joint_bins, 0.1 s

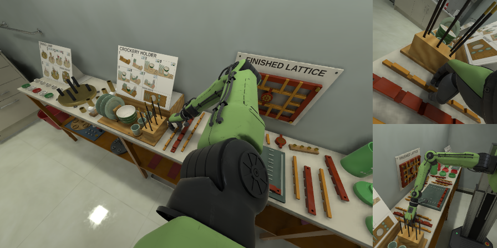R joints -53 91 88 2 92, 370 -535 25, 0 0 -100, 100 0 0, 23, tips 15 28 124, 23 66 126, 6 66 126, -10 40 66. Torso joints 700. Base. Head -65 48. Camera 83 -72 674, 28 -61 -74, -91 -42 0

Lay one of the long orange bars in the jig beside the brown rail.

128 127 128 128 127 61 128 128 128 128 128 128 128 128 128 128 128 128 129 128 128 128 128 128
